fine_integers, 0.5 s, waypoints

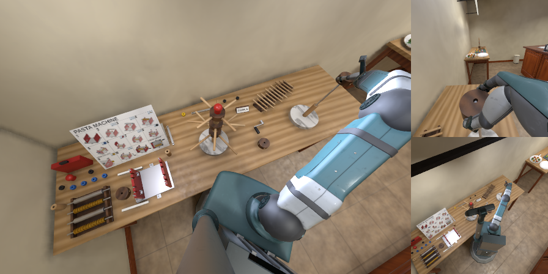R 836 -187 1213, 61 36 -71, 51 -86 0, 66, tips 16 7 125, 23 90 128, 7 86 126. Base. Camera -6 200 1737, 38 19 -90, 45 -89 0
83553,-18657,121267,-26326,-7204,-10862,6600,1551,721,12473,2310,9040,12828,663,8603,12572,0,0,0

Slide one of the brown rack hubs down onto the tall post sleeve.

83514,-18671,110829,-26328,-7202,-10833,5104,1554,2089,12392,2410,9438,12729,563,7402,12371,-1,0,0
